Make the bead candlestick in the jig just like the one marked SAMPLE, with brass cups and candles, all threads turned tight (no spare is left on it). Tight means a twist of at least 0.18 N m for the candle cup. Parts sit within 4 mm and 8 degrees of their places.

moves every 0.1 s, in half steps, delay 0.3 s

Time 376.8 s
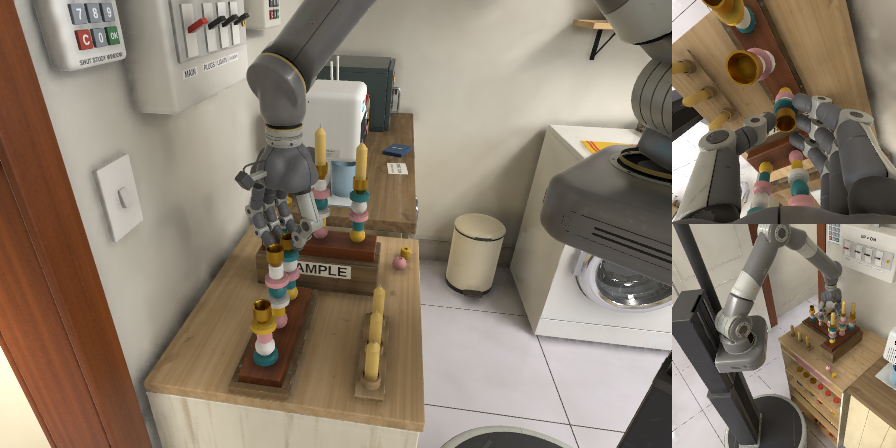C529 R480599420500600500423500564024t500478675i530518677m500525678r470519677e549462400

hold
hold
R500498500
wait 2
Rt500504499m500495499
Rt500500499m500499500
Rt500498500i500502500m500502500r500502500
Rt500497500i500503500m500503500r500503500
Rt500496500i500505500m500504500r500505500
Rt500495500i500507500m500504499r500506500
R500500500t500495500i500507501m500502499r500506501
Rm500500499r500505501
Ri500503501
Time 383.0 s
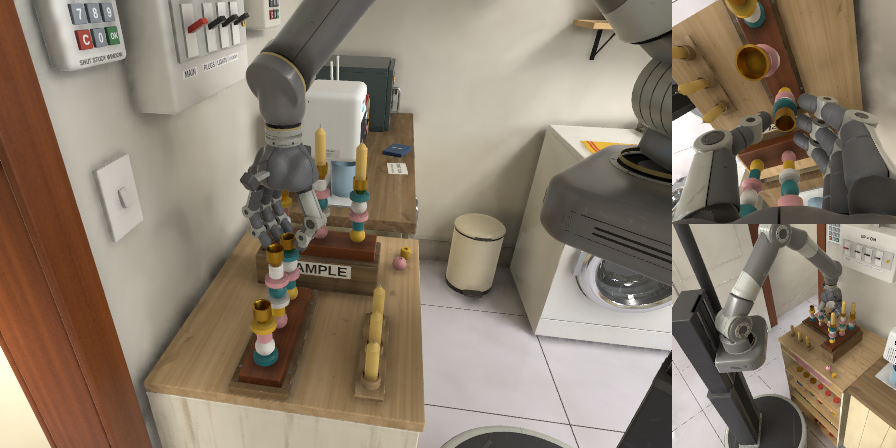C529 R480599420500600500416500554029t500473676i530525678m500525678r470525678e549461401

Rt500505498i500498500m500495499r500499500
Rt500508497i500496499m500494498r500497499
R502498499500508500500
R501498497500520500500t500508498i500497499m500493499r500496499
R500498500500522500500
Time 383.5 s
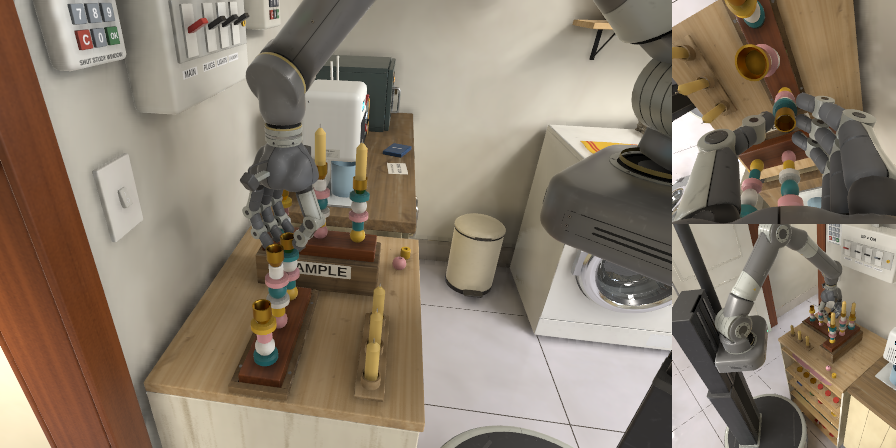C529 R480599420500600500416500554026t500476675i530523678m500525678r470523678e549461401

R500500500500512500500m500492498
Rt500507498i500498500m500491498r500498500
hold
Ri500498500
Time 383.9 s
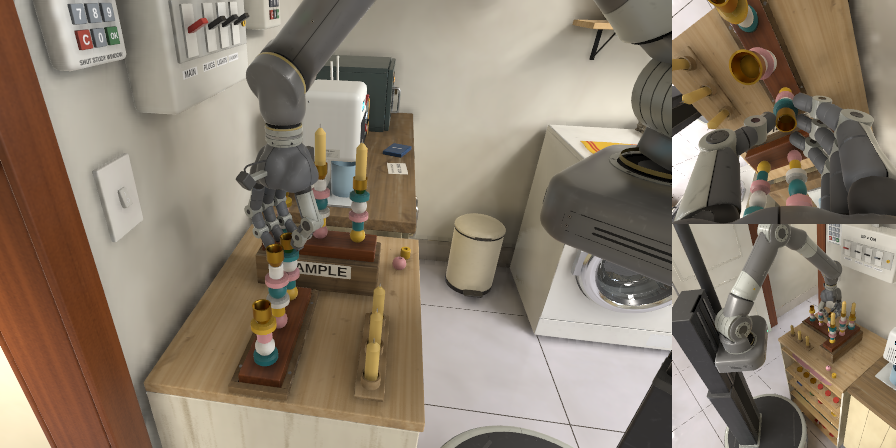C529 R480599420500600500423500564024t500478675i530520677m500525679r470519677e549461400

hold
Rt500507498m500490497r500499500
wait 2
Rt500504499m500495499
Rt500500499m500500501r500501500
Rt500498500i500502500m500502500r500502500
Rt500497500i500503500m500503500r500504500
Rt500496500i500505500m500504499r500505500
Rt500494500i500508500m500505499r500508500
R500500500i500507501m500501499r500507501
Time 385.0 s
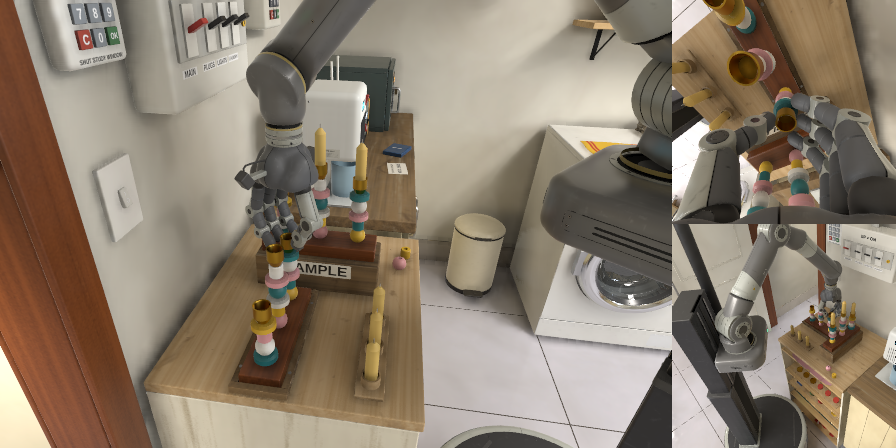C529 R480599420500600500423500564027t500477675i530518677m500527679r470518677e549461400

Rt500496500i500506501r500506501
Rm500498500
hold
R500500500500486500500
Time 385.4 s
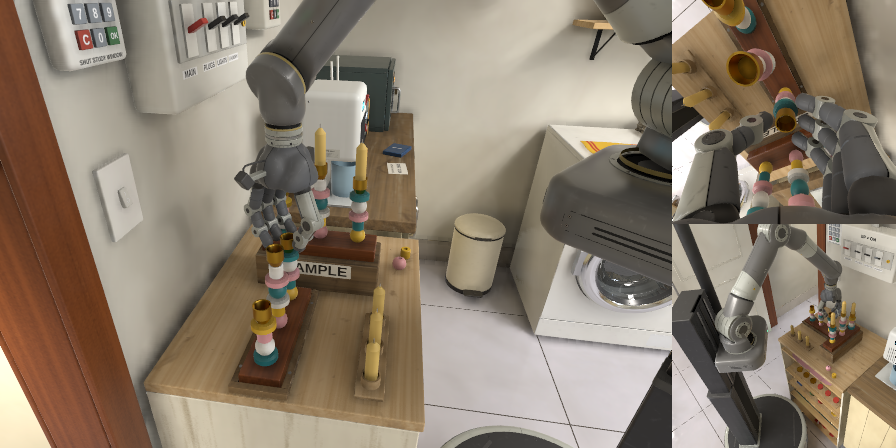C529 R480599420500600500423500564036t500471675i530526677m500530678r470526677e549462400

R501500502500458500500
R501500502500432500500
R502500504500414500500
R501500502500406500500
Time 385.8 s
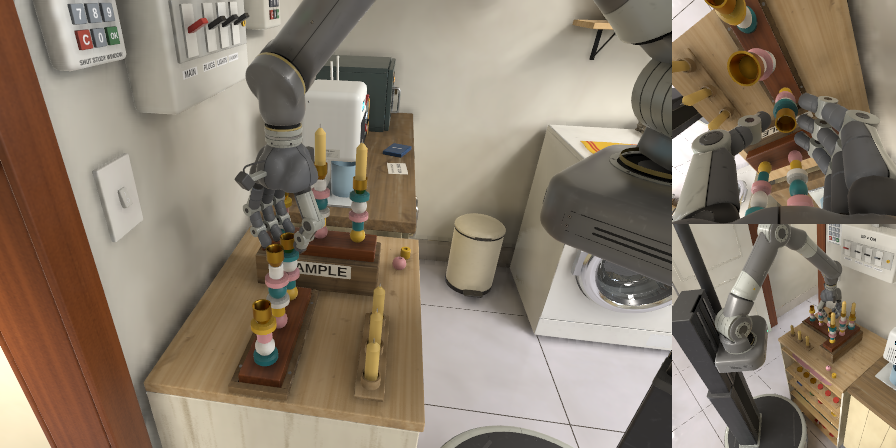C529 R480599419500600500418500557036t500470675i530528678m500529678r470528678e549461401

R501500502500404500500
R501500502500410500500
R501500502500424500500
R500500500500450500500
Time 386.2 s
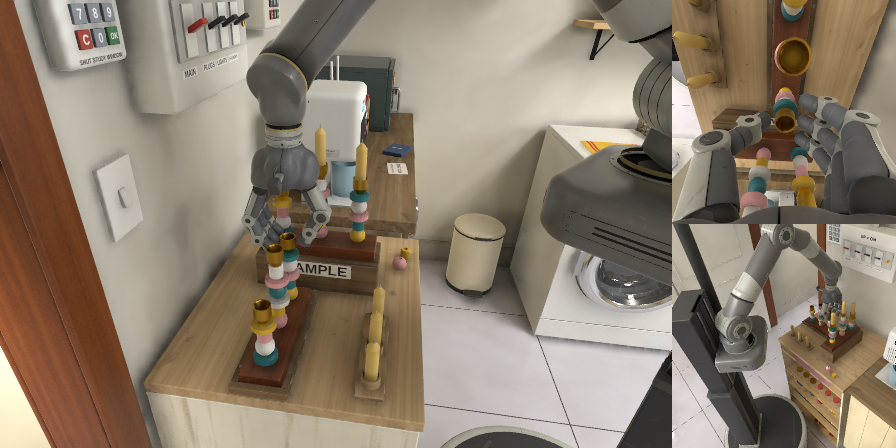C529 R480599420500600500401500484036t500470675i530528678m500529678r470528678e550461409

R500500500500478500500
hold
hold
Rt500503501i500497501m500496500r500497501
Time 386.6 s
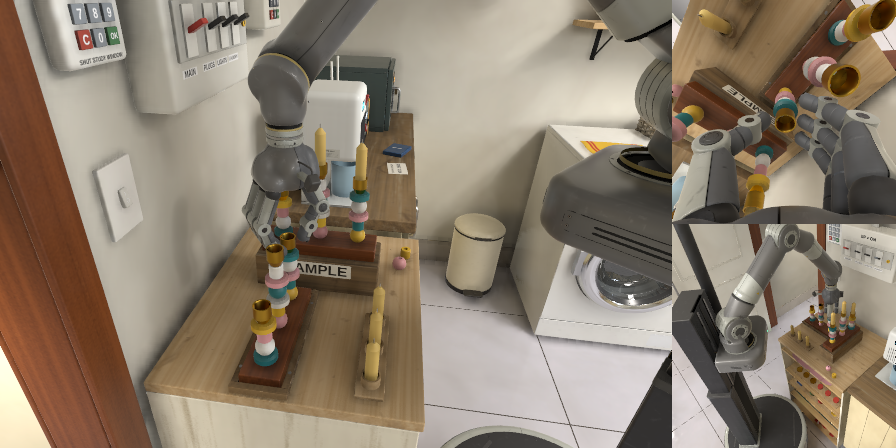C529 R480599420500600501416500446036t500470675i530528678m500529678r470528678e551461413

Rt500511501i500489501m500488500r500489501
Ri500489500m500488500r500489500
Rt500503499i500499499m500499499r500499499
Rt500508496i500499498m500496497r500499498
